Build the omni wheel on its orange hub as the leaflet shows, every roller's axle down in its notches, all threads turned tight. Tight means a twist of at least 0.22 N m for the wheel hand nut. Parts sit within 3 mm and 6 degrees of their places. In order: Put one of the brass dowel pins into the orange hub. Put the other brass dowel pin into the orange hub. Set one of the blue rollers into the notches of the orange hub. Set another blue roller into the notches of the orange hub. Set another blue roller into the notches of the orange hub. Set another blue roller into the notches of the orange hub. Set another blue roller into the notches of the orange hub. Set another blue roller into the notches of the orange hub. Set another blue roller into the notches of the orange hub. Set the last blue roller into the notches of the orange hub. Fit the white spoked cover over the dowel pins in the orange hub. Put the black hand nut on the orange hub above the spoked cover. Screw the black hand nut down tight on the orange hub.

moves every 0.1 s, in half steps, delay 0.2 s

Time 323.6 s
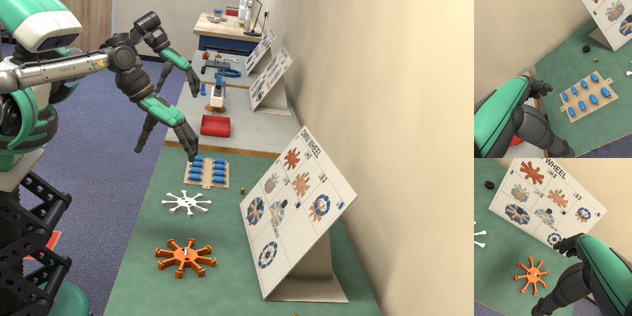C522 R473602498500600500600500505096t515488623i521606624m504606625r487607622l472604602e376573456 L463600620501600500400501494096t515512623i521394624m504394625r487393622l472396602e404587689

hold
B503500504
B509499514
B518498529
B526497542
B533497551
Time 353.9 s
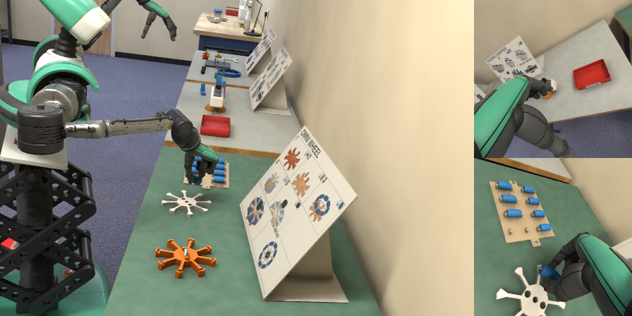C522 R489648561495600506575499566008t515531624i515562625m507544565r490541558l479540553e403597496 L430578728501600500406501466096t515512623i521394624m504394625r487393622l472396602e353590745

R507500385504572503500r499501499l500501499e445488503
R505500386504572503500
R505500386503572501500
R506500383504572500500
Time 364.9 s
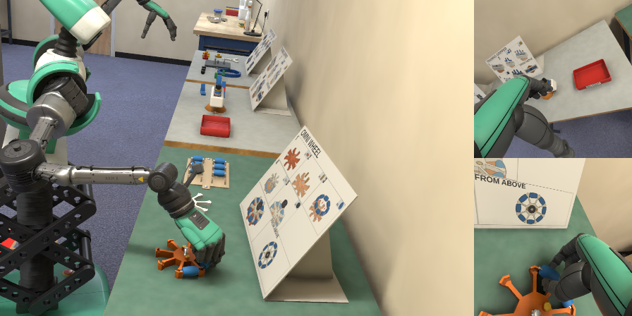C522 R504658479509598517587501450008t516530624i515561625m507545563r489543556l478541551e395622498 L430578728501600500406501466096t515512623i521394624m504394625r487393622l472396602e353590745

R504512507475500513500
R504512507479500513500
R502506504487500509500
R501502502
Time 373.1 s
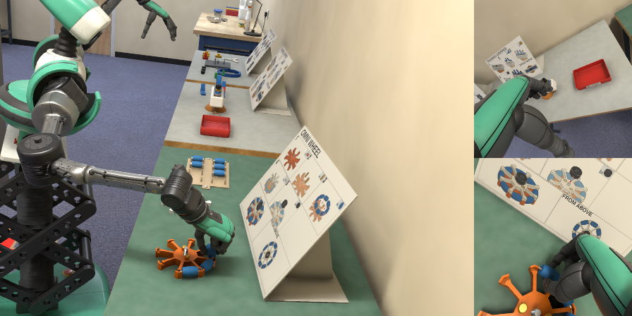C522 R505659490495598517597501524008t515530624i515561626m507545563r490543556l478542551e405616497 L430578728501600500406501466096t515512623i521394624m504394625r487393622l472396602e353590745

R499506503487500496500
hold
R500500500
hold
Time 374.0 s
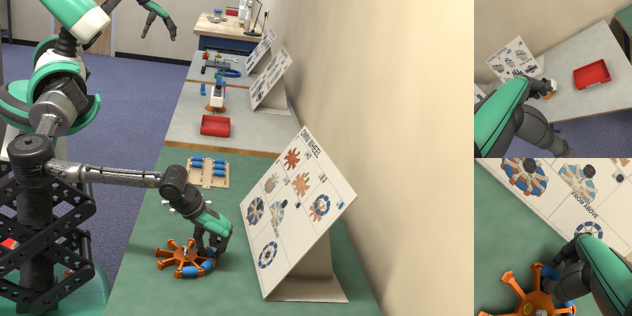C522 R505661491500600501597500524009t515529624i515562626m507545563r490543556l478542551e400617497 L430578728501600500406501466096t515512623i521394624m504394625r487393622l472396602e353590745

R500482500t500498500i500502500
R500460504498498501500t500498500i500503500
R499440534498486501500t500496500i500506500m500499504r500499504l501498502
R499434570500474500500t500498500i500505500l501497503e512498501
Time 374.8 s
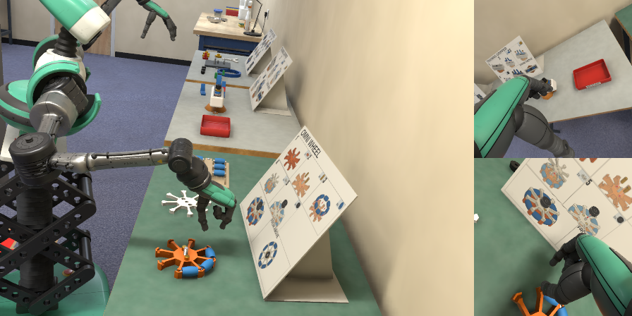C522 R505648506500600500590500543017t515525624i515570626m506544568r490540561l479539555e402616497 L430578728501600500406501466096t515512623i521394624m504394625r487393622l472396602e353590745

R499500641501454502500m500500502l500500502e540482505
R499498641503454501500e548476507
R500500643503454501500m500500502r500500501l500500502e557470512
R500500643502454499500m500500502
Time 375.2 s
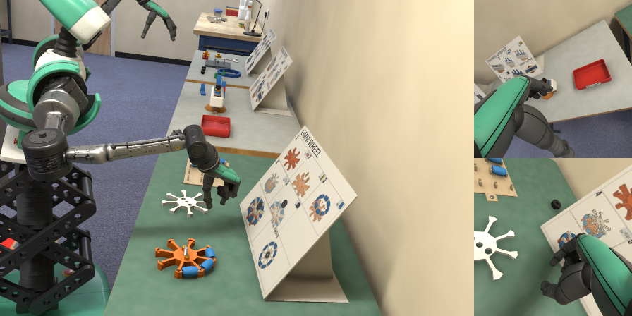C522 R505648534499600500573501569016t515525624i515569625m506543572r490540565l478539558e408612497 L430578728501600500406501466096t515512623i521394624m504394625r487393622l472396602e353590745

R500500643502454499500
R500502643502454499500
R502500642502456499500
R502500642502456499500
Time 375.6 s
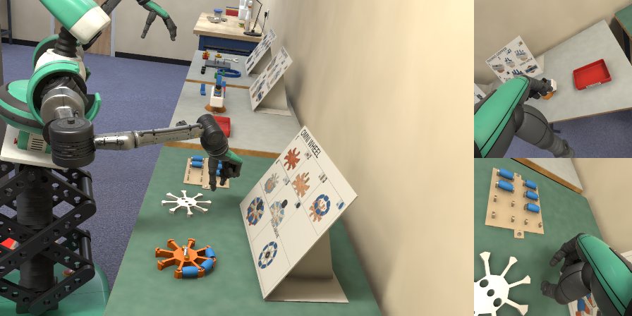C522 R505648563499600500547501588016t515525624i515569625m506543574r490540566l478539559e421605500 L430578728501600500406501466096t515512623i521394624m504394625r487393622l472396602e353590745

R502500642502456499500
R502504638502456499500e591458580
R502516620502458499500e578470580
R501528596502464499500e563486573
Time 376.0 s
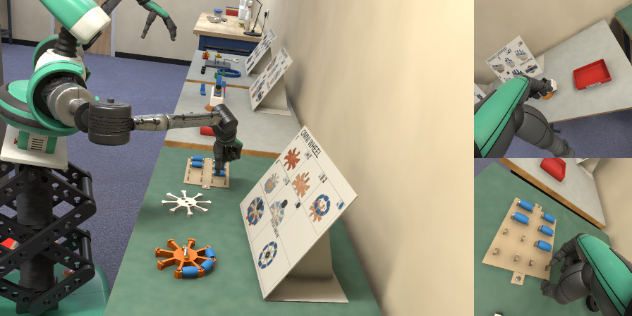C522 R506648591500600499518501598016t515525624i515569625m506543574r490540566l478539560e439594511 L430578728501600500406501466096t515512623i521394624m504394625r487393622l472396602e353590745

R501538555502480499500
R503534523
R501522502502500499500
hold
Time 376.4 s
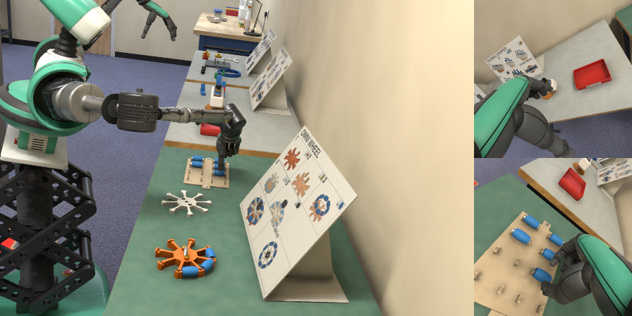C522 R506654608500600499498501600016t515525624i515569625m506543574r490540566l478539560e451591525 L430578728501600500406501466096t515512623i521394624m504394625r487393622l472396602e353590745

hold
hold
R499516498t500502500i500499500
R499528498t500504500i500497500
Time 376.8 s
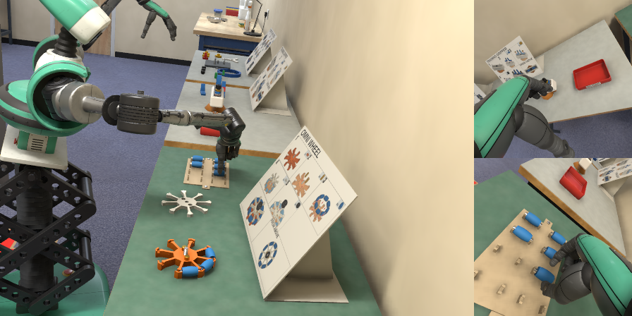C522 R506656608500600500498500600016t515525624i515569625m506543574r490540566l478539560e452592525 L430578728501600500406501466096t515512623i521394624m504394625r487393622l472396602e353590745

R497524499t500504500
R500508500t500504500i500497500
Rt500504500i500497500
Rt500504500i500497500
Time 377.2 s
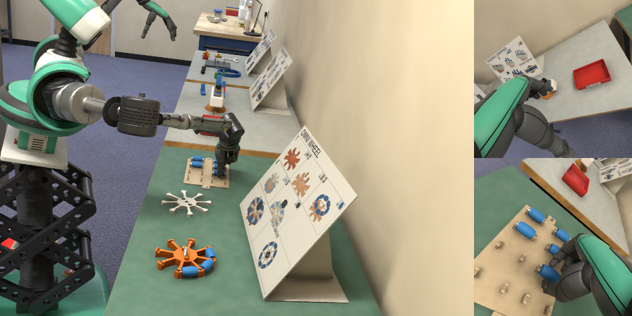C522 R506660608500600500498500600011t515528624i516566625m506543574r490540566l478539560e452593525 L430578728501600500406501466096t515512623i521394624m504394625r487393622l472396602e353590745

Rt500499500i500496500
R500496500t500501500i499500500
R500482500t500507498i500495498m500500499r500500499l501500499
R498466496t501513496i501491497m500500497r500500497l501500497
R496446475501506502500t501515495i502487496
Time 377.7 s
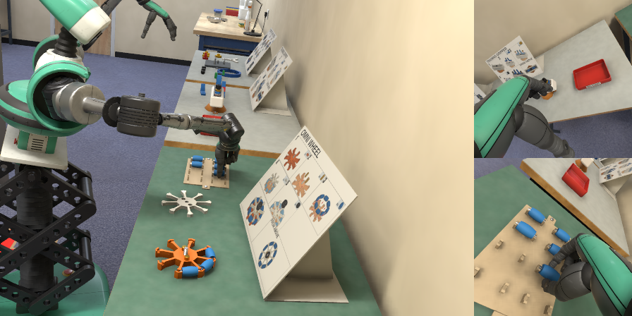C522 R506660607500600500498500600010t515529625i515564625m506543574r490540566l478539560e452593525 L430578728501600500406501466096t515512623i521394624m504394625r487393622l472396602e353590745

R496438446500510504500t501513496m500500497r500500497l501500497e467486461
R495452409501516506500m500500497r500500497l501501497e453500445
R493476383500518509500m500500497r500500497e442516437
R492494368500518509500m500500497r500500497l500500498e437530436
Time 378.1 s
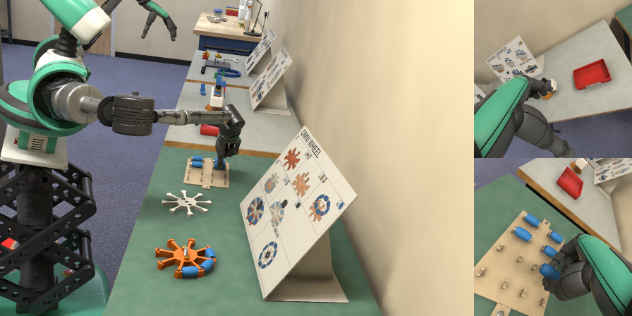C522 R505651603499600500501500600006t515532624i515564625m506543571r490540563l479539556e448591521 L430578728501600500406501466096t515512623i521394624m504394625r487393622l472396602e353590745

R493498365500518509500m500500497r500500497l500500498e435532445
R493500365500518509500
R493500365500518509500m500500497r500501498l500501498
R491500366500516509500
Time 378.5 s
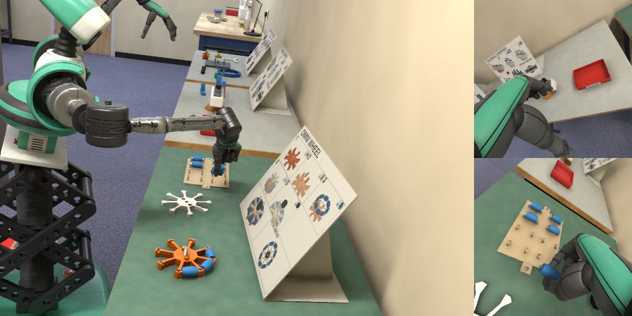C522 R503648578494600502514499599007t515532624i515564625m507544567r490540559l479539553e436596509 L430578728501600500406501466096t515512623i521394624m504394625r487393622l472396602e353590745

R491502366500518509500
R493502365501518506500m500501498r499501499l500501499
R493502365502518508500
R493500365502518508500e479516493
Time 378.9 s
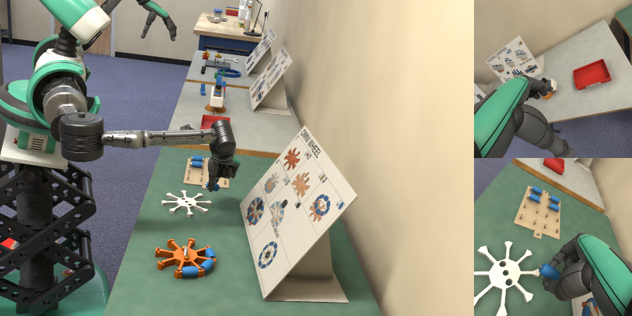C522 R502648551489599504526499597007t515532624i515564625m507544564r491541557l479540551e424602502 L430578728501600500406501466096t515512623i521394624m504394625r487393622l472396602e353590745

R493500365502518508500i502487496r500501499l500501500e487514497
R493502365502518508500
R493504369502516508500
R493516387501516506500
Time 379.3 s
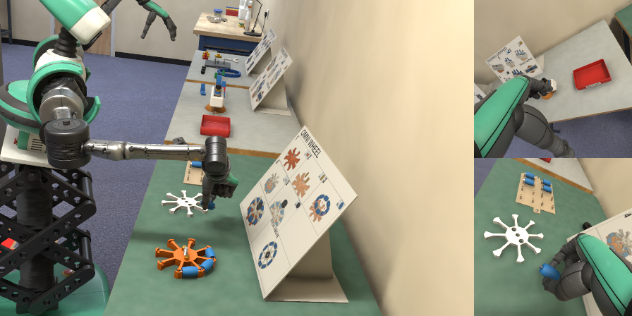C522 R500648525484598508538499592007t515532624i515564625m507545562r490542556l478542551e418606499 L430578728501600500406501466096t515512623i521394624m504394625r487393622l472396602e353590745

R496526412500514504500
R498534452
R502532481
R501520497498500501500
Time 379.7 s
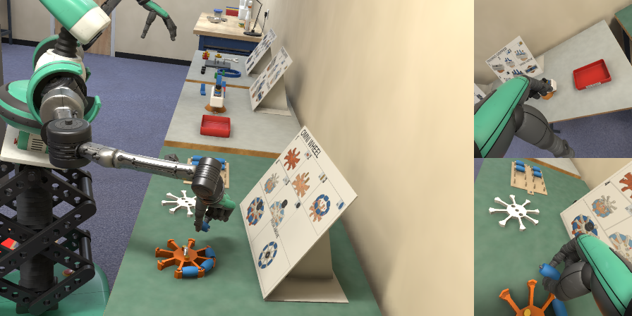C522 R498651502481598512549499587007t515532624i515564625m507545562r490542556l478542551e420605500 L430578728501600500406501466096t515512623i521394624m504394625r487393622l472396602e353590745

hold
hold
hold
R501504497501498502500
